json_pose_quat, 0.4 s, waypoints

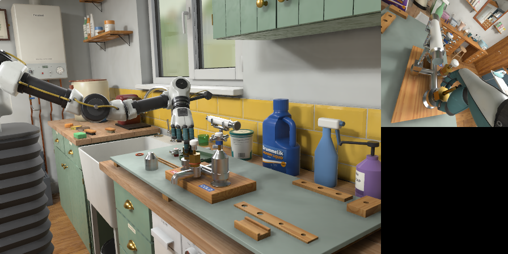R 507 -533 149, 0 0 -100, -57 -82 0, 34, tips 15 23 125, 24 72 125, 6 72 125, -10 40 66, -21 39 59. Base. Camera -172 -1388 416, 62 76 -18, 77 -64 -4
{"arm": {"position": [0.507, -0.533, 0.149], "rotation": [0.000, 0.954, -0.299, -0.002], "gripper": 0.034, "thumb": [0.015, 0.023, 0.125], "index": [0.024, 0.072, 0.125], "middle": [0.006, 0.072, 0.125], "ring": [-0.010, 0.040, 0.066], "little": [-0.021, 0.039, 0.059]}, "base": [0.000, 0.000, 0.000]}

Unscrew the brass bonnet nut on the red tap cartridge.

{"arm": {"rotation": [0.000, 0.964, -0.266, -0.003], "gripper": 0.015, "thumb": [0.016, 0.034, 0.122], "index": [0.023, 0.065, 0.124], "middle": [0.006, 0.064, 0.124], "ring": [-0.010, 0.040, 0.063], "little": [-0.020, 0.039, 0.056]}}
